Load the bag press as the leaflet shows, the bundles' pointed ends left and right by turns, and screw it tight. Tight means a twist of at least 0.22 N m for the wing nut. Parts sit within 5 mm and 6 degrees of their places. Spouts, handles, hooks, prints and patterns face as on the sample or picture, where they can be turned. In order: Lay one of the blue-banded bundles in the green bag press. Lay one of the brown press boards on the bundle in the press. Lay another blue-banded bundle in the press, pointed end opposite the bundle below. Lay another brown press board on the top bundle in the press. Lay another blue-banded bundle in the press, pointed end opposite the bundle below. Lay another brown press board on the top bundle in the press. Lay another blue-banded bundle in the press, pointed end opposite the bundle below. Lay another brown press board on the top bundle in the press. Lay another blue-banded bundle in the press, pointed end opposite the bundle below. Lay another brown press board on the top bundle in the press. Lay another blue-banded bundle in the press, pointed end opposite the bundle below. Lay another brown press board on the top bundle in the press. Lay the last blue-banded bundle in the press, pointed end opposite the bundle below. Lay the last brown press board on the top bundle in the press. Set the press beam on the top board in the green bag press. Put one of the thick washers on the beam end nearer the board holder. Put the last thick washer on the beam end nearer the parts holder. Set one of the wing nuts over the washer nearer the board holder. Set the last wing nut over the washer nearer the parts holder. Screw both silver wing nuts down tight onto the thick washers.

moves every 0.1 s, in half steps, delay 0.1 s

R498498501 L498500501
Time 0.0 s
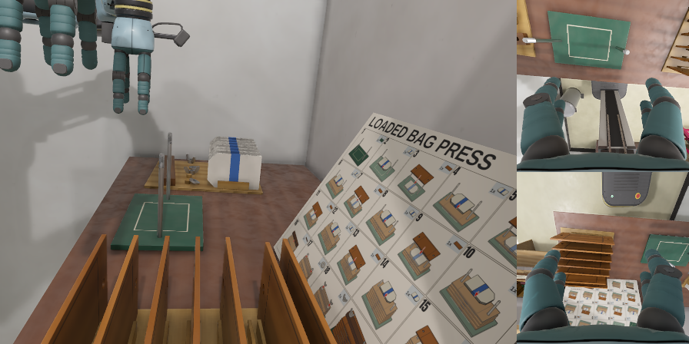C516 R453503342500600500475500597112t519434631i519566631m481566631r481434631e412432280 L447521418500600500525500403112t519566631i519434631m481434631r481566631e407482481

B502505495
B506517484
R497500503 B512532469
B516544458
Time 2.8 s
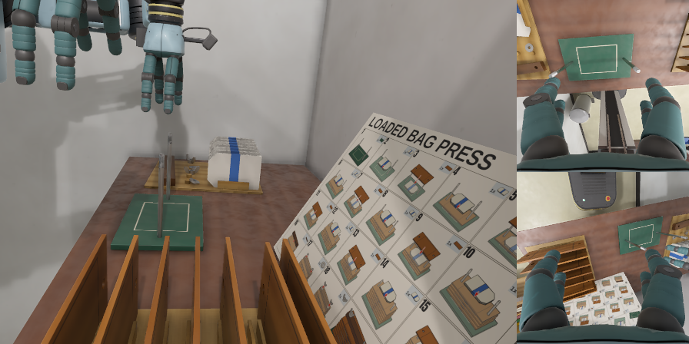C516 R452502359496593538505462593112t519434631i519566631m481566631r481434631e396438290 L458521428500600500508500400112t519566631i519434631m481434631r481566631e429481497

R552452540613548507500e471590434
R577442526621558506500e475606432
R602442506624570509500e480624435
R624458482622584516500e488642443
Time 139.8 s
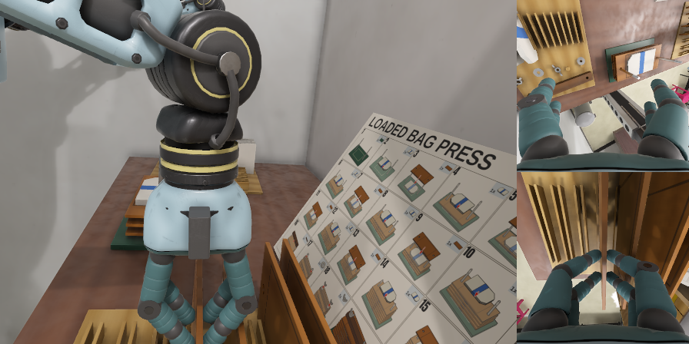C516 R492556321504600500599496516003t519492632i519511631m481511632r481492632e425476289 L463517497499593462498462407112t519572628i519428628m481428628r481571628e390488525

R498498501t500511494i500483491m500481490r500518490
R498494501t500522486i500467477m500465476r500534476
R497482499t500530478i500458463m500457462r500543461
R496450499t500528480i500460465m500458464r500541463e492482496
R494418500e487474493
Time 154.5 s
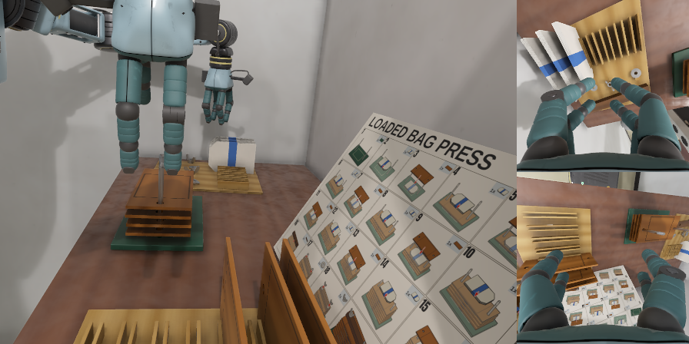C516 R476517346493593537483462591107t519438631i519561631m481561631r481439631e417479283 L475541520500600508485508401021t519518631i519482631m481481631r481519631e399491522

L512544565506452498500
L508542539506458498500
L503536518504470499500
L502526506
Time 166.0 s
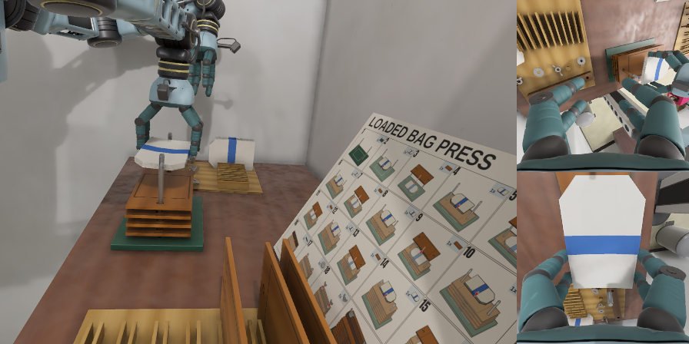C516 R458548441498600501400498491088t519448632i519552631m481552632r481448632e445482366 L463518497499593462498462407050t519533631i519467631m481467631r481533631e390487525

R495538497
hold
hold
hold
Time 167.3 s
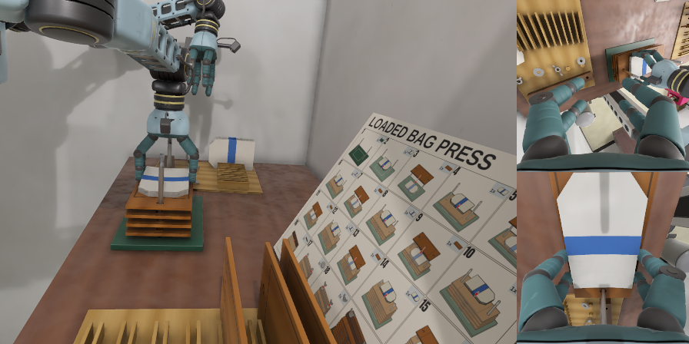C516 R457560441500600500401500484088t519448632i519552631m481552632r481448632e445488367 L463517497499593462498462407050t519533631i519467631m481467631r481533631e390487525

hold
R499498498t500504500i500494501m500494501r500505501
Rt500501500i500498500m500498500r500502500
Rt500499500i500501500m500501500r500499500
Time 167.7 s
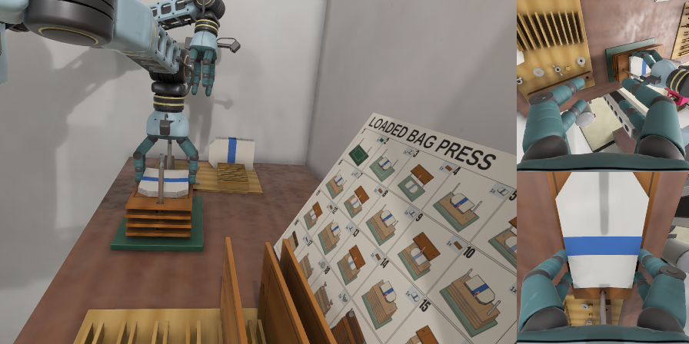C516 R457560441500600500401500484089t519448631i519553631m481553631r481447632e445488367 L463517497499593462498462407050t519533631i519467631m481467631r481533631e390487525

R497496499t500497500i500503500m500503500r500497500
R497490497t500496500i500504500m500504500r500496500
R497482497
R499472496t500497500i500503500
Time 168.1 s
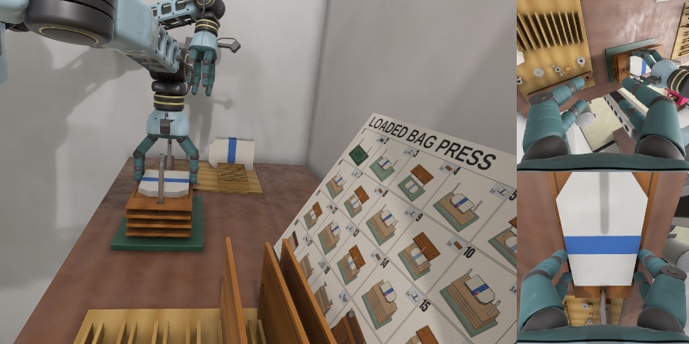C516 R457559441500600500401500484096t519444631i519556631m481556631r481444632e445487367 L463517497499593462498462407050t519533631i519467631m481467631r481533631e390487525

R497468497m500502500r500498500
R497474499
Rt500499500
hold
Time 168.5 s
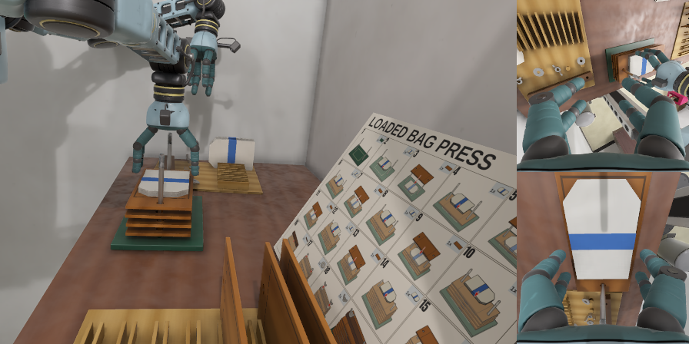C516 R457555441500600500401500484100t519442631i519558631m481558631r481442632e445485366 L463517497499593462498462407050t519533631i519467631m481467631r481533631e390487525

hold
hold
R499478496t500511500i500488500m500489500r500511500 Lt500512500i500488500m500488500r500512500
R499452496 Lt500524500i500476500m500476500r500524500
R499416496t500511500i500488500m500489500e501454497 Lt500529500i500465498m500466498r500535498
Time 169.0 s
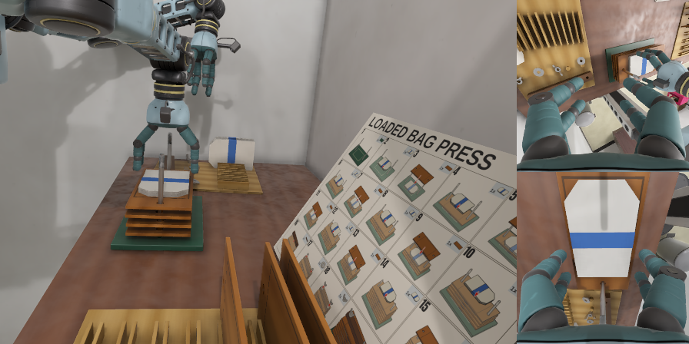C516 R457552441500600500401500484086t519449631i519551631m481552631r481448632e445484366 L463517497499593462498462407069t519543631i519459632m481458632r481541632e390487525

R501392491t500511500i500489500m500489500r500510500 Lt500526497i500469496m500470496r500531496
R507394475t500511500i500488500m500489500r500510500 Lt500518496r500520496
R516412451t500511500i500488500m500489500r500510500
R531446419t500511500i500489500m500489500r500510500
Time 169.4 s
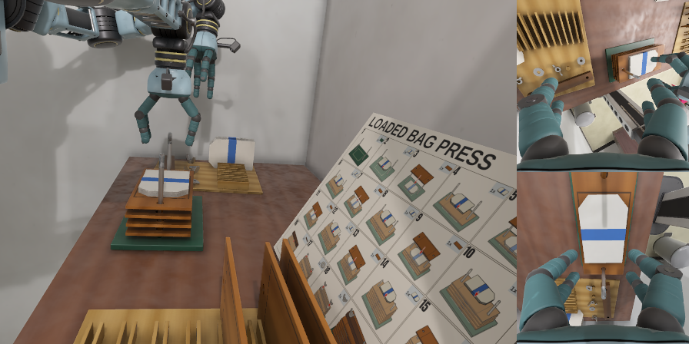C516 R458536438500600501401500484061t519461631i519539631m481540631r481459632e446475362 L463517497499593462498462407112t519570628i519429628m481430628r481570629e390487525

R543472390t500512500i500488500m500489500r500511500
R552490371t500512500i500488500m500488500r500511500e516490384
R555498359t500506500i500489500m500488500r500512500
R553500356t500506500i500494500m500494500r500507500
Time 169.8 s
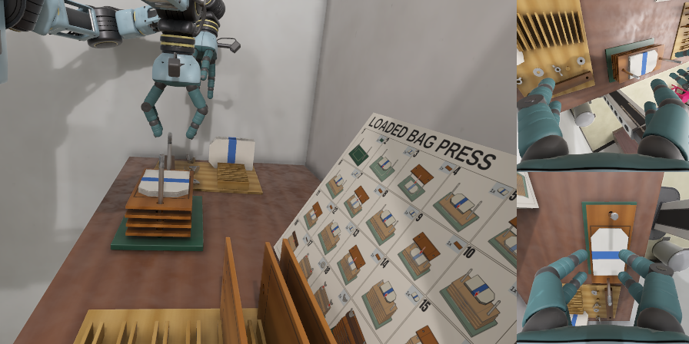C516 R466533420500600501401501484036t519474632i519526631m481528632r481470632e449473344 L463517497499593462498462407112t519571628i519428628m481429628r481571628e390487525

R553500356i500496499m500494499r500506499
R555500355t500504499i500496499m500496499r500504499e484498388
R557502354497500499500t500506498i500491497m500491497r500509497
R557506354t500501500i500499500m500499500r500503500
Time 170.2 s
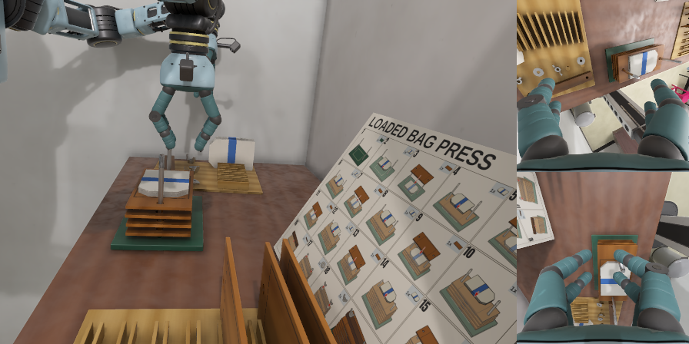C516 R475533397500600501401500484025t519479631i519520630m481521631r481477631e447473325 L463517497499593462498462407112t519571628i519428628m481429628r481571628e390487525

R556508357t500499500
R556516357i500504501
R556524357e466514425
R554530357e467512435
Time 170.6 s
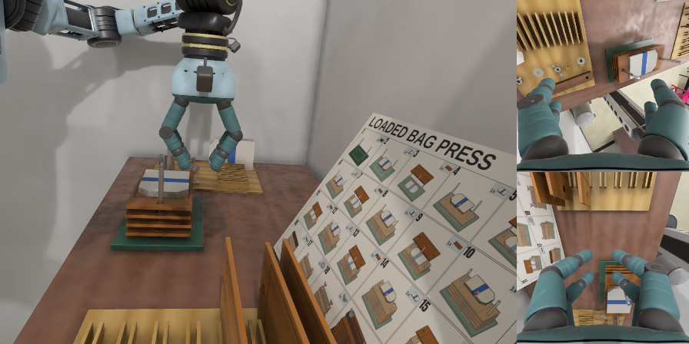C516 R485535374501600501401501484027t519478631i519521631m481522631r481478631e442475310 L463517497499593462498462407112t519571628i519428628m481429628r481571628e390487525

R555532359
R553532362
R551532367
R544532386
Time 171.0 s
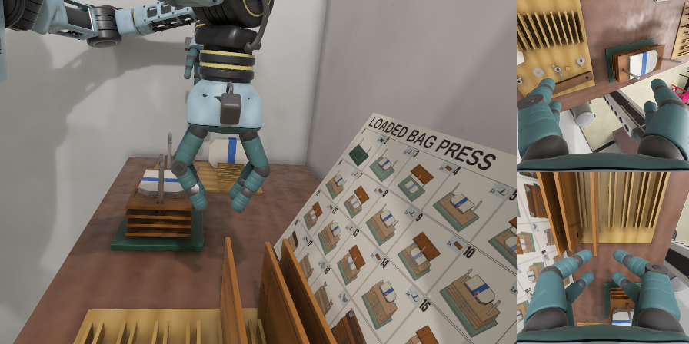C516 R494540352500600501401501484028t519478631i519522631m481522631r481478631e436478301 L463517497499593462498462407112t519571628i519428628m481429628r481571628e390487525

R533530410
R520526443
R509520470
R503512489499502498500
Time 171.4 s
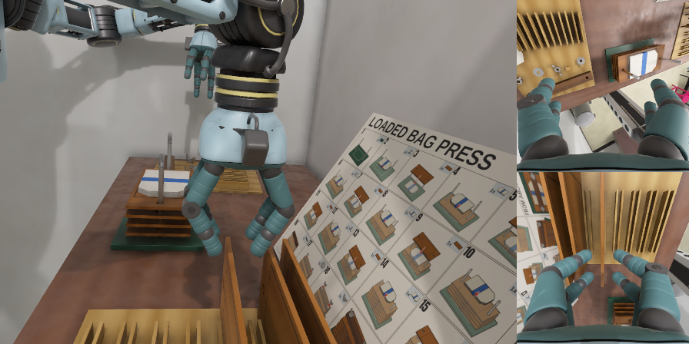C516 R498545340500600501401500484028t519478631i519522631m481522631r481478631e434480298 L463517497499593462498462407112t519571628i519428628m481429628r481571628e390487525

hold
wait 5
R498498501
hold
hold
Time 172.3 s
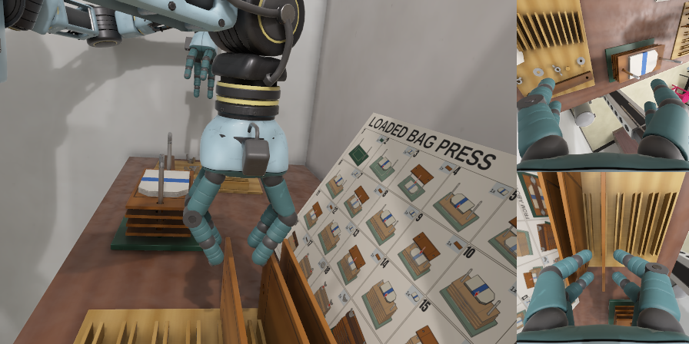C516 R499546340501600500401501485028t519478631i519522631m481522631r481478631e434481298 L463517497499593462498462407112t519571628i519428628m481429628r481571628e390487525

hold
R496502501t500504500i500496500m500495500r500505500
R496506501
R494514502499500498500t500504500
R492518502i500496500m500496499r500505499
R492520500t500510496i500484494m500484493r500517493
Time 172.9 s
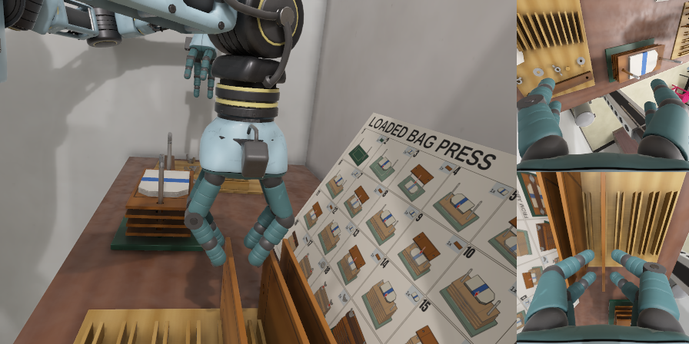C516 R498547341501600500401501485020t519482631i519518631m481517631r481483631e434481298 L463517497499593462498462407112t519571628i519428628m481429628r481571628e390487525

R494520500501500497500t500503499i500495498m500494498r500506498
R497528499t500509497i500486495m500486495r500514495e506504505
R498536501t500496502i500507503m500508503r500491503
R500536500t500496502
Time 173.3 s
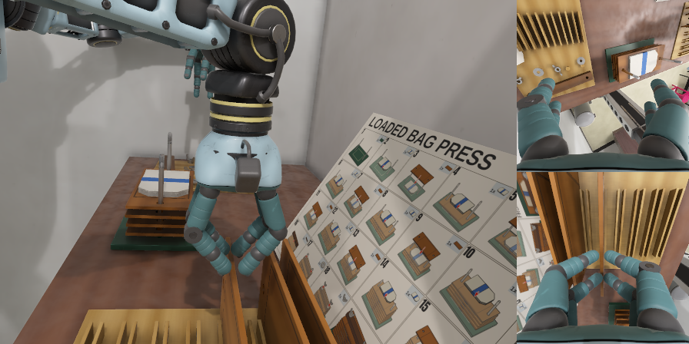C516 R498551341502600500401502485002t519489628i519508627m481507627r481494628e434482298 L463517497499593462498462407112t519571628i519428628m481429628r481571628e390487525

R497532499
R497522499m500505502r500494502
hold
hold
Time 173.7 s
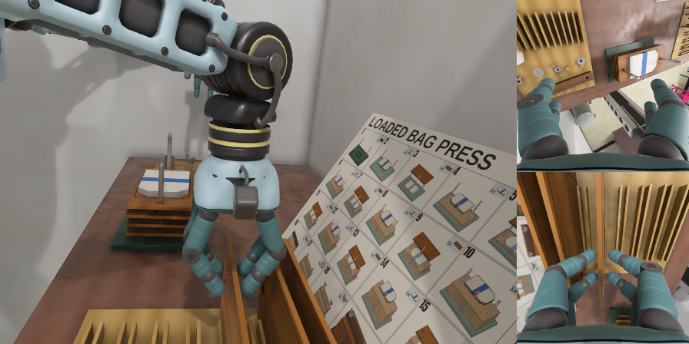C516 R498556341502600500401502485016t519484631i519516631m481516631r481484631e434484298 L463517497499593462498462407112t519571628i519428628m481429628r481571628e390487525

hold
hold
R500498500t500504500i500496500m500495500r500505500
R502498499
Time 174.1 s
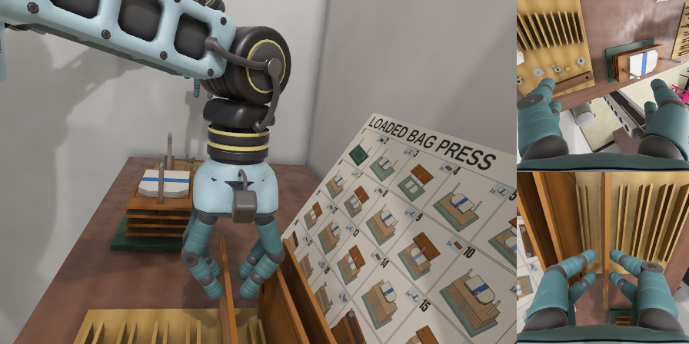C516 R498556341502600501401503485016t519484631i519516631m481517631r481483631e435484298 L463517497499593462498462407112t519571628i519428628m481429628r481571628e390487525

Rt500504500i500496500m500495500r500505500
Rt500504500i500496500m500495500r500505500
Rt500504500i500496500m500495500r500505500
Rt500504500i500496500m500495500r500505500
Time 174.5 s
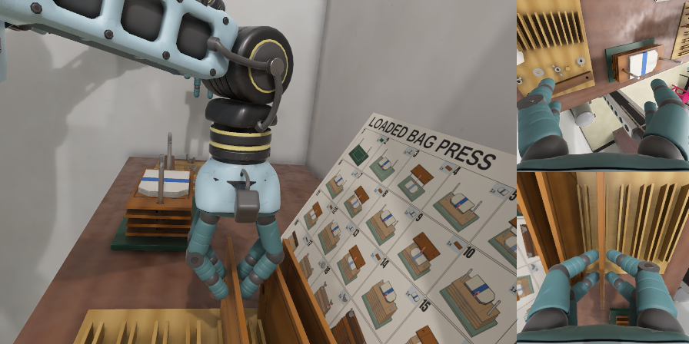C516 R498556341502600501401502485007t519489631i519512631m481511631r481489631e435484299 L463517497499593462498462407112t519571628i519428628m481429628r481571628e390487525

Rt500504500i500496500m500497500r500505500
Rt500505498i500492497m500491496r500509496
R497494499t500516491i500475485m500474484r500526484
R497482499t500526483i500462470m500460469r500538469
R497450499t500528480i500459464m500458463r500541464
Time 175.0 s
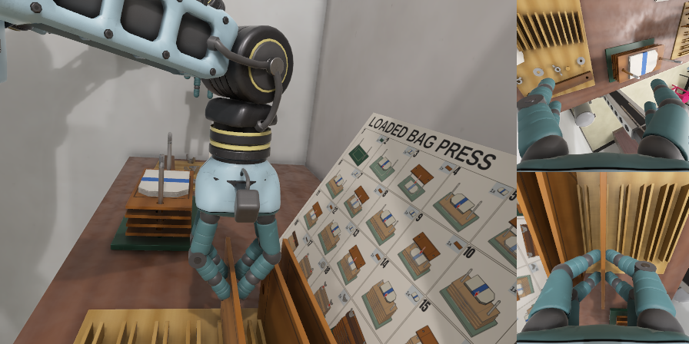C516 R498556341502600501401502485000t519493630i519509631m481508631r481493631e435484299 L463517497499593462498462407112t519571628i519428628m481429628r481571628e390487525

R496418499i500460466
R496390499504506505500
R495374504507514510500t500526482
R493368513514524517500e509456514
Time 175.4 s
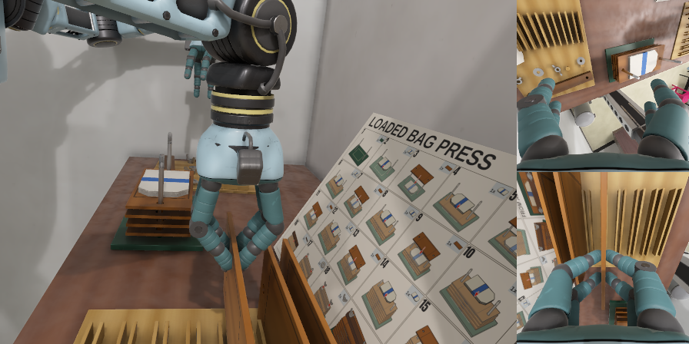C516 R498543341502600502401502486000t519494629i519508630m481508631r481493630e434479297 L463517497499593462498462407112t519571628i519428628m481429628r481571628e390487525

R493368525519530521500
R491372538522534524500
R490382547523536526500
R488414556523536526500 L498498494
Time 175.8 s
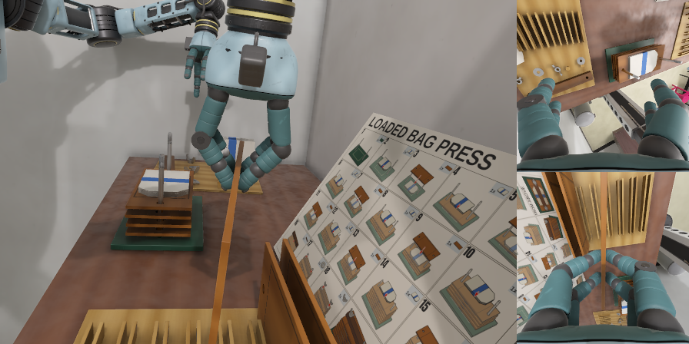C516 R497522345492599512400491502000t519494629i519508630m481508631r481493630e436473301 L463517497499593462498462407112t519571628i519428628m481429628r481571628e390487525

R489448558523538526500 L499498484
R489476558523538526500 L501498458
R491492557523538526500 L506498431
R491498557523536526500e512512517 L508498405
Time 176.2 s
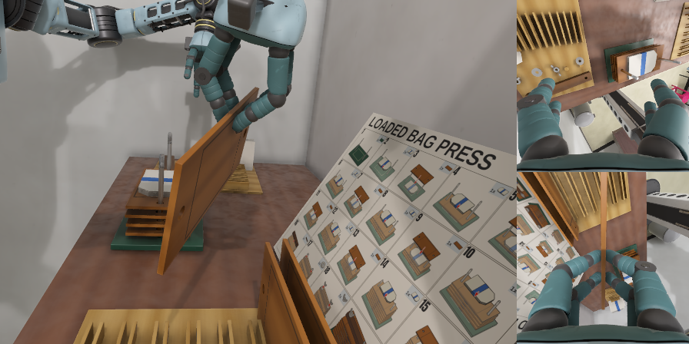C516 R495513355482594527405476521000t519494629i519508630m481508631r481493630e438473305 L464517494499593462498462407112t519571628i519428628m481429628r481571628e392488525

R491500557523536526500e509510514 L508496393
R489500558523536526500 L508496384
R489500558523538526500 L509496382
R489500558523538526500 L509496382
